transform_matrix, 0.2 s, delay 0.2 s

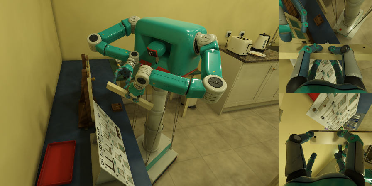R 393 -22 1109, 86 36 -36, -22 90 37, 80, tips 0 -47 123, 47 0 123, 0 47 123, -47 0 123. L 395 86 1069, -18 -47 -86, -94 33 2, 25, tips 0 19 121, 20 0 122, 0 -19 122, -20 0 122. Base. Camera 940 606 1585, -63 -55 -55, -69 72 7
right matrix: -0.462 -0.219 0.859 0.393 0.240 0.902 0.359 -0.022 -0.853 0.372 -0.365 1.109; gripper: 0.080; thumb: 0.000 -0.047 0.123; index: 0.047 0.000 0.123; middle: 0.000 0.047 0.123; ring: -0.047 0.000 0.123
left matrix: -0.274 -0.944 -0.184 0.395 -0.816 0.330 -0.475 0.086 0.509 0.020 -0.861 1.069; gripper: 0.025; thumb: 0.000 0.019 0.121; index: 0.020 0.000 0.122; middle: 0.000 -0.019 0.122; ring: -0.020 0.000 0.122
base: 0.000 0.000 0.000

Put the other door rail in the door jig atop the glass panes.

right matrix: -0.449 -0.259 0.855 0.394 0.247 0.884 0.397 -0.025 -0.859 0.389 -0.333 1.109; index: 0.047 0.000 0.124
left matrix: -0.274 -0.944 -0.184 0.395 -0.816 0.329 -0.475 0.086 0.509 0.020 -0.860 1.069; gripper: 0.010; thumb: 0.000 -0.004 0.107; index: -0.015 0.000 0.098; middle: 0.000 0.014 0.099; ring: 0.014 0.000 0.098
